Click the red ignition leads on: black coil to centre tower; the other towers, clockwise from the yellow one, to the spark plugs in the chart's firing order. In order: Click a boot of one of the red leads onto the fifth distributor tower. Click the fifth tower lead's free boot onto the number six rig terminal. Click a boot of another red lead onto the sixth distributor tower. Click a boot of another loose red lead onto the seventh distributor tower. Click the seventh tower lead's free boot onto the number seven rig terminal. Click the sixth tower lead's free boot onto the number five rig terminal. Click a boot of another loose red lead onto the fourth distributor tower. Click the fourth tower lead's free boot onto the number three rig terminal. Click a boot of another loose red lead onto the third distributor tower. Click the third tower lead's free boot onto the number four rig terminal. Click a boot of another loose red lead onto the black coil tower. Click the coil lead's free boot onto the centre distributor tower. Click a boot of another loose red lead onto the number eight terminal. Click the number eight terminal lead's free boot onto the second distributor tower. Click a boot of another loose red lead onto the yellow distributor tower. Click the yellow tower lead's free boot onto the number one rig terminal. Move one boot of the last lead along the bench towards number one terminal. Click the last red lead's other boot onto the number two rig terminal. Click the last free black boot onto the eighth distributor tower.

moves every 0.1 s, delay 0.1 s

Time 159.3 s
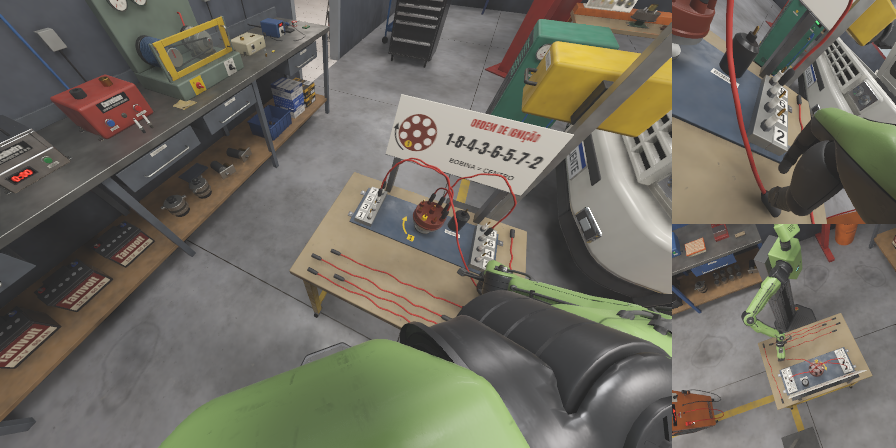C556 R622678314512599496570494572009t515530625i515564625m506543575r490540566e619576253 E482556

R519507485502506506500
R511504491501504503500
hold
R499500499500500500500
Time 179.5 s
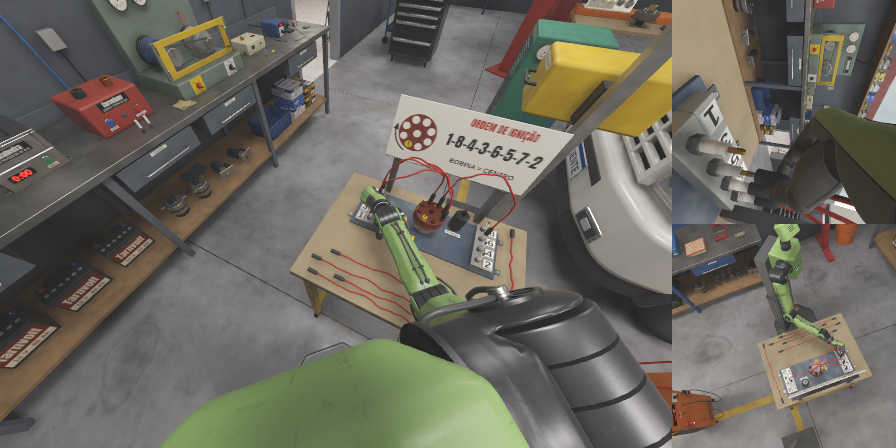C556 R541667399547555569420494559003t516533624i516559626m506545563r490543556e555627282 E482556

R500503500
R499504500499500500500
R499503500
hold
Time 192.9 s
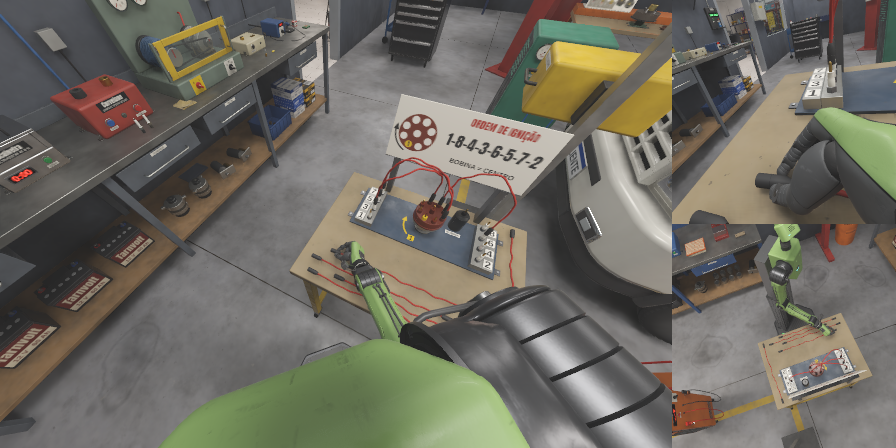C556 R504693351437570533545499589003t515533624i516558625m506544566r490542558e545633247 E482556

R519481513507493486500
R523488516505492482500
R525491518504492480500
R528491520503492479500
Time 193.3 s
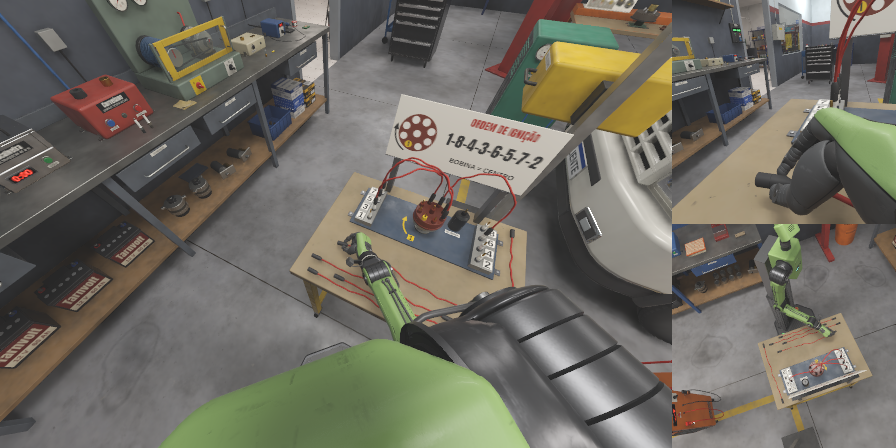C556 R511683356446577535534481592003t515533624i516558625m507544563r490542556e551633249 E482556

R530491520503491477500
R533490521503491475500
R535487522502491475500t502510497i502490497m500501499r500501499
R538485523502491474500
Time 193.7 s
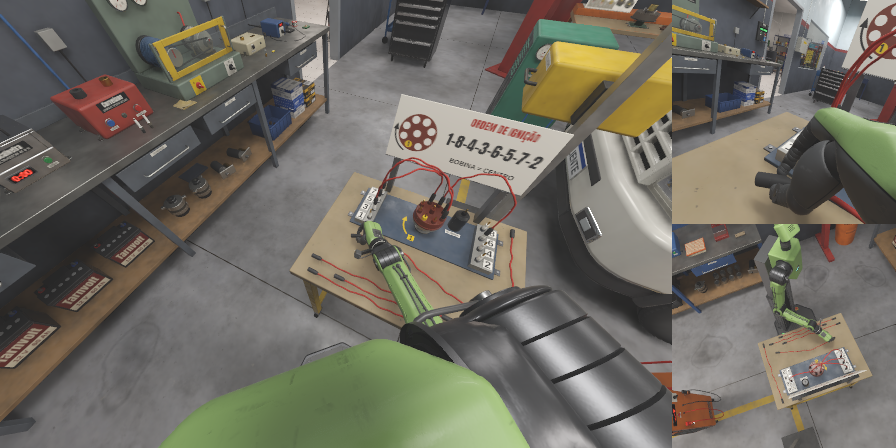C556 R523681363466588534517471594003t515533624i516558625m507544563r490542556e559631256 E482556

R540482523502491473500
R541479523501491472500
R542475523501492472500
R543473522500492471500
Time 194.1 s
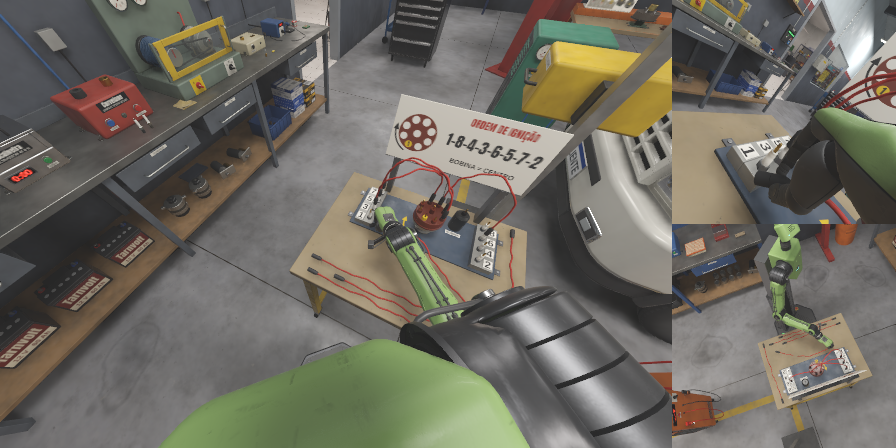C556 R542673373501594534489467594004t516533624i516558625m507545562r490543555e568628265 E482556

R544470521500492471500
R544468519499493472500
R543467518498494473500
R541467517498495474500
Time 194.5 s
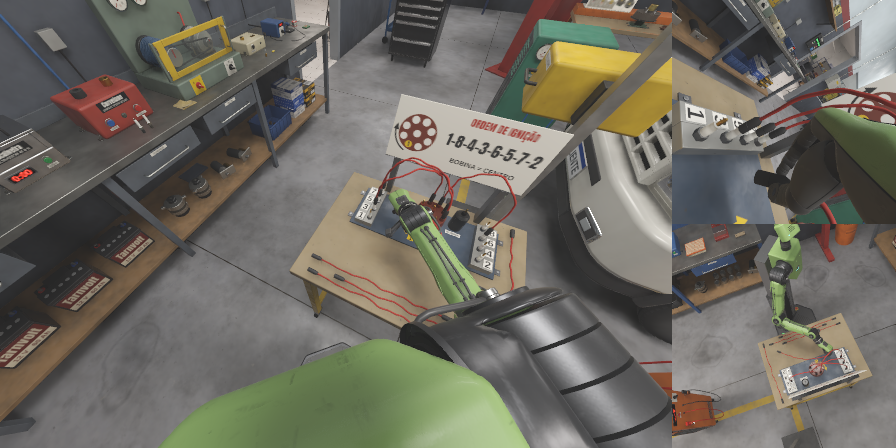C556 R562661382535587535466477591004t517533624i516558625m507545562r490543555e577622273 E482556

R538472515497496477500
R535482513496499482500
R528494510496501488500
R517505507497502495500
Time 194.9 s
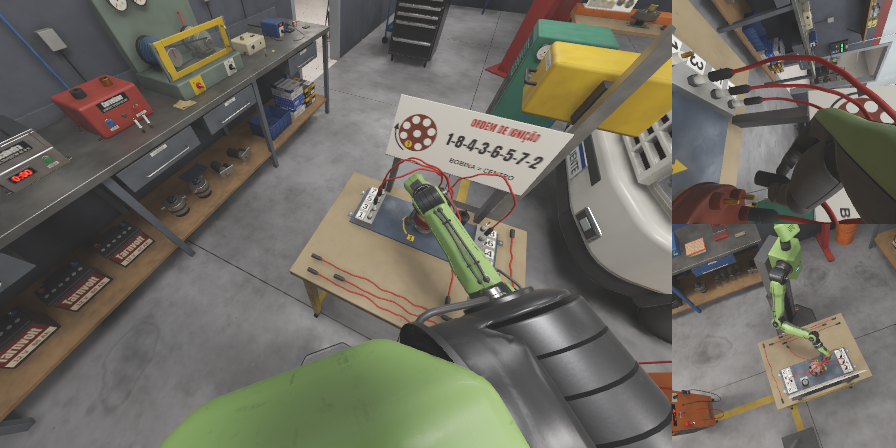C556 R579650388559573534456494590004t517533624i516558625m507545562r490543555e583616280 E482556

R509509504498503499500
R503505502
R500501500
R499500499500500500500
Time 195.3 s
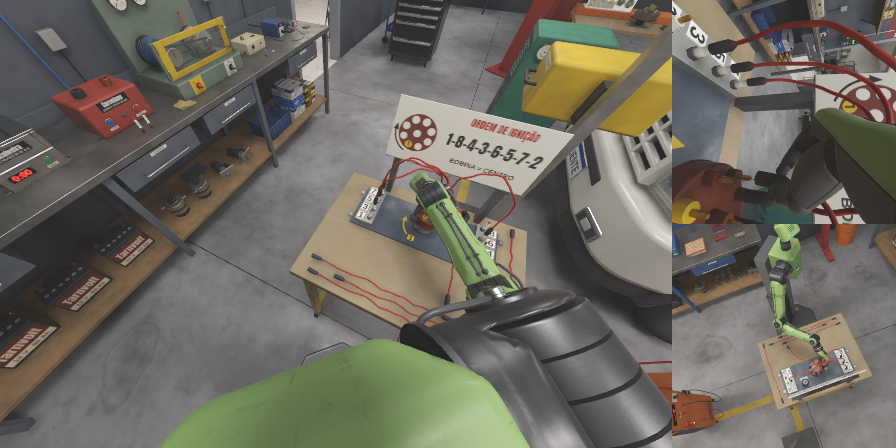C556 R584652390563572530458499591004t517533624i516558625m507545562r490543555e582615283 E482556

Rt499511497i501491497
hold
R500501500
R501502500500499499500
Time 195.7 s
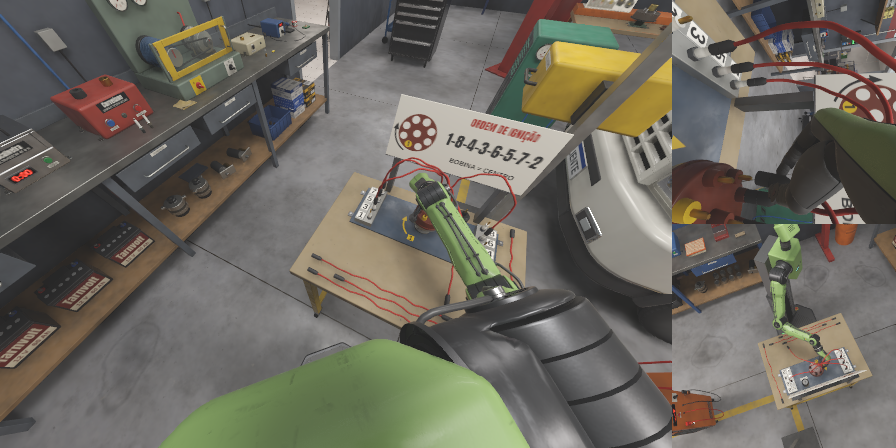C556 R584652390563572530458499591004t516533624i516558625m507545562r490543555e582615283 E482556

R502504500500498499500
R501504500
R500503500500499500500
R500503500
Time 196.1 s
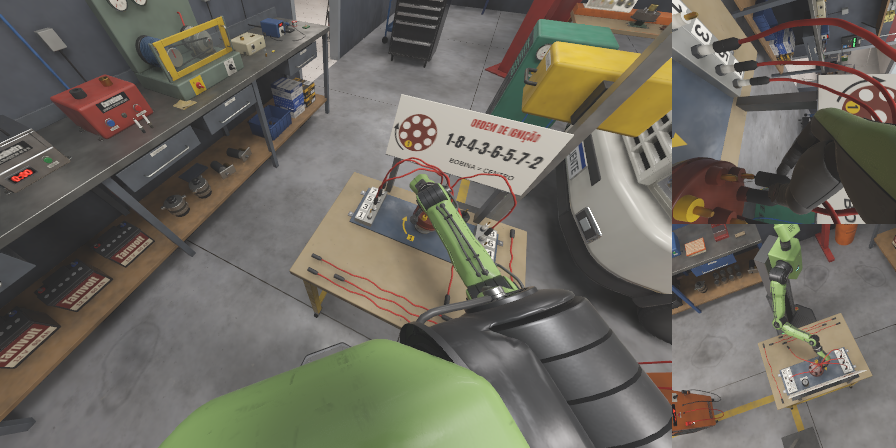C556 R584653390563571531457499590003t516533624i516558625m507545562r490543555e582615283 E482556

R500504500500499500500
R499504500500499499500
R499504499500498499500
hold
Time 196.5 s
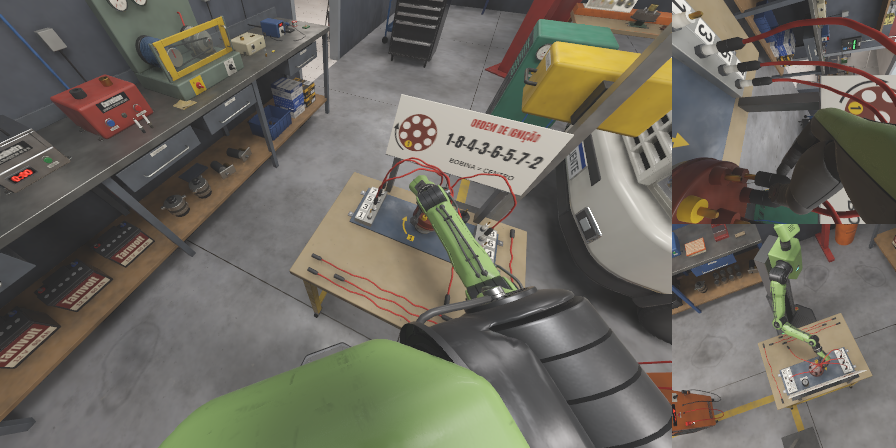C556 R584655390563571532456499590003t516533624i516558625m507545562r490543555e582616282 E482556

hold
hold
R500504499500496497500t500512496i502489496
R499507498501492495500t500513496i502487496
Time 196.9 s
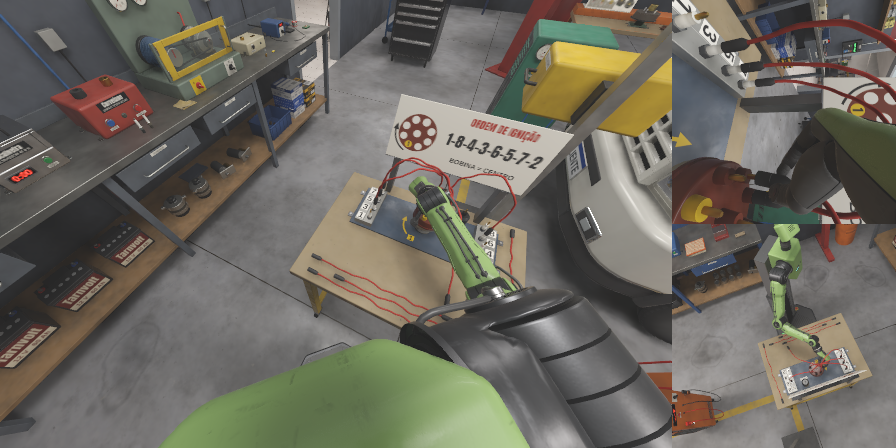C556 R584655390563571533455499589003t516533624i516558625m507545562r490543555e582616282 E482556

R500510497501491495500i502487495
R502512497501493495500t502516495i502484494
R504512498500496497500t504519493i503481492
R504512499t505522492i504479491
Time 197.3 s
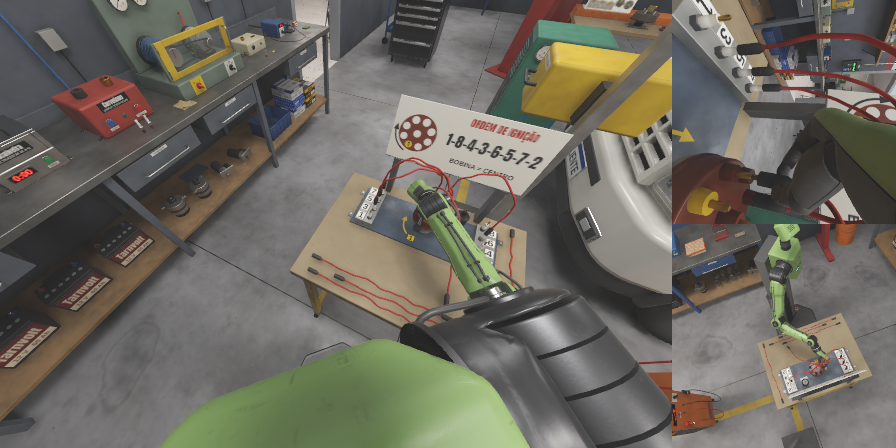C555 R584657390564566540446501584003t513534624i516558625m507545562r490543555e583616280 E482556

Rt505525490i505476489
R503508499499500500500t506527488i505474487
hold
hold
